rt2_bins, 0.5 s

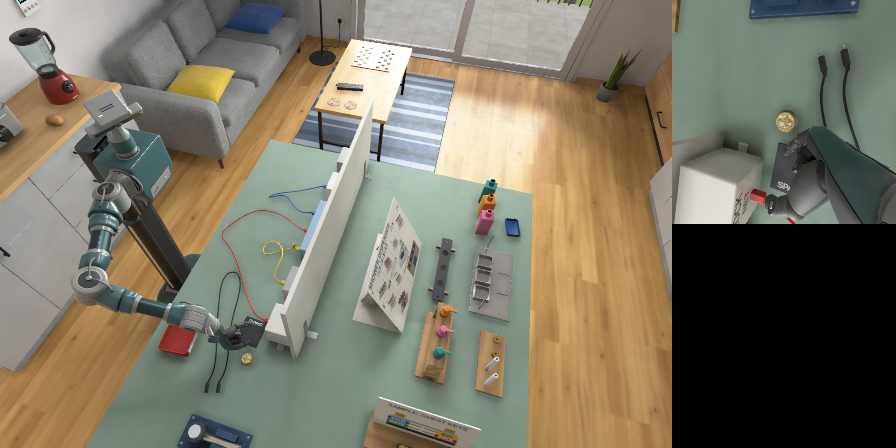R 625 -399 918, 61 64 -47, -3 -58 -82, 40, tips 15 9 124, 15 86 126, 7 43 74, -10 40 66, -22 39 60. Base. Camera 1089 -828 2289, -17 57 -80, 96 28 -1

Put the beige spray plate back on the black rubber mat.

0 121 100 129 31 128 111 150 128 128 128 128 128 128 128 128 128 128 128 128 128 128 128 128 128 128
